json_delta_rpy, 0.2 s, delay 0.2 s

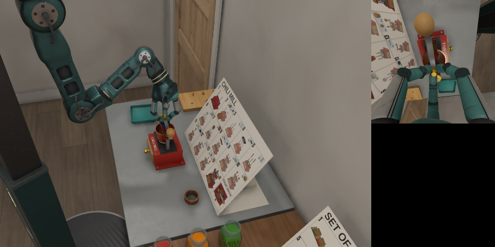R 370 -136 195, 0 -1 -100, -39 92 -1, 9, tips 0 -12 151, 12 7 151, -11 6 151. Base. Camera -244 -868 1025, 52 53 -67, 73 -68 3

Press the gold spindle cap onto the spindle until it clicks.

{"arm": {"position": {"x": -0.3, "y": -0.1, "z": 5.7}, "grip": 0.09}}
